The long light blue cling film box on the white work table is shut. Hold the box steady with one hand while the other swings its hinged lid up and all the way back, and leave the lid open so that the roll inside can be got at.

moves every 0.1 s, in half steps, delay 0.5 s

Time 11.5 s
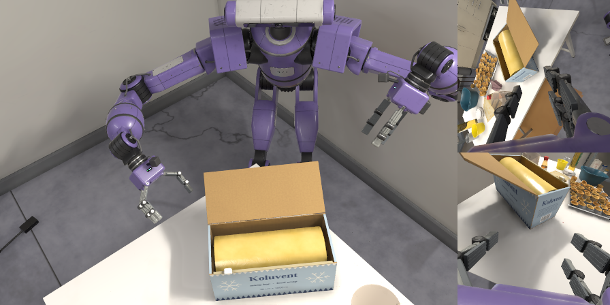C546 R434782475560557445433500426128e392760592 L584732487445579471516544588074e653744551

hold
hold
hold
hold
hold
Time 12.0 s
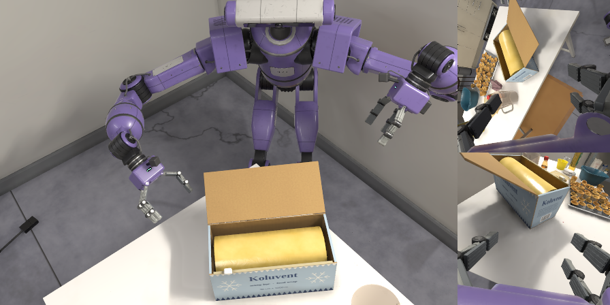C546 R433782475560557445433500426128e392760592 L583732487445579471516544588128e653744550

hold
hold
hold
hold
hold
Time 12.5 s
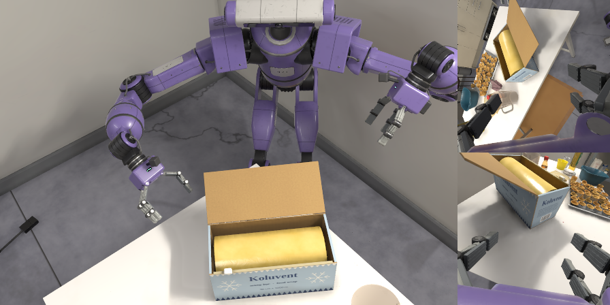C546 R433782475560557445433500426128e392759592 L583732487445579471516544588128e653744550

hold
